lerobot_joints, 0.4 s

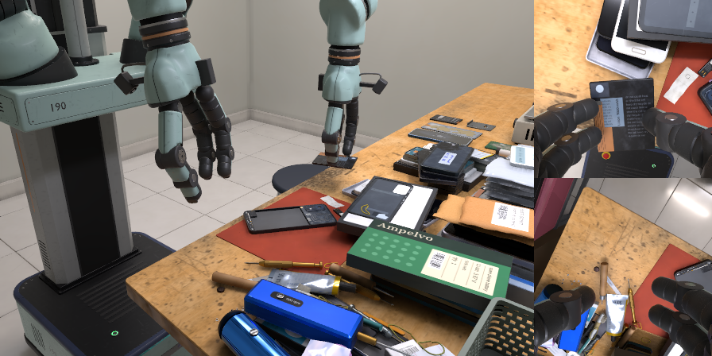R joints 0 39 1 100 -39 39 -102, 655 -212 151, 19 9 -98, -41 91 0, 54, tips 0 -39 176, 15 38 178, -15 38 178. L joints -13 53 -11 89 -30 49 114, 650 159 81, 0 0 -100, 30 -95 0, 41, tips 0 30 177, 15 -33 178, -15 -33 178. Torso joints 518. Camera 1080 -588 399, -58 70 -41, 77 64 1
{"right_j1.pos": 0.2, "right_j2.pos": 38.5, "right_j3.pos": 1.1, "right_j4.pos": 100.3, "right_j5.pos": -38.9, "right_j6.pos": 38.9, "right_j7.pos": -102.2, "right_grip.pos": 35, "right_thumb_x.pos": 0.0, "right_thumb_y.pos": -39.0, "right_thumb_z.pos": 176.2, "right_index_x.pos": 15.2, "right_index_y.pos": 37.5, "right_index_z.pos": 177.8, "right_middle_x.pos": -15.2, "right_middle_y.pos": 37.5, "right_middle_z.pos": 177.8, "left_j1.pos": -12.9, "left_j2.pos": 53.0, "left_j3.pos": -11.2, "left_j4.pos": 88.9, "left_j5.pos": -29.6, "left_j6.pos": 49.1, "left_j7.pos": 113.6, "left_grip.pos": 27, "left_thumb_x.pos": 0.0, "left_thumb_y.pos": 30.4, "left_thumb_z.pos": 176.6, "left_index_x.pos": 15.2, "left_index_y.pos": -33.3, "left_index_z.pos": 178.0, "left_middle_x.pos": -15.2, "left_middle_y.pos": -33.0, "left_middle_z.pos": 178.4, "t1.pos": 517.6}

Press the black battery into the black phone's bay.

{"right_j1.pos": 0.2, "right_j2.pos": 38.5, "right_j3.pos": 1.1, "right_j4.pos": 100.3, "right_j5.pos": -38.9, "right_j6.pos": 38.9, "right_j7.pos": -102.2, "right_grip.pos": 36, "right_thumb_x.pos": 0.0, "right_thumb_y.pos": -39.5, "right_thumb_z.pos": 176.0, "right_index_x.pos": 15.2, "right_index_y.pos": 37.1, "right_index_z.pos": 178.2, "right_middle_x.pos": -15.2, "right_middle_y.pos": 37.1, "right_middle_z.pos": 178.2, "left_j1.pos": -21.9, "left_j2.pos": 58.4, "left_j3.pos": -13.6, "left_j4.pos": 83.7, "left_j5.pos": -24.7, "left_j6.pos": 51.4, "left_j7.pos": 133.5, "left_grip.pos": 17, "left_thumb_x.pos": 0.0, "left_thumb_y.pos": 20.2, "left_thumb_z.pos": 173.8, "left_index_x.pos": 15.2, "left_index_y.pos": -27.0, "left_index_z.pos": 176.6, "left_middle_x.pos": -15.2, "left_middle_y.pos": -24.5, "left_middle_z.pos": 176.6, "t1.pos": 517.5}
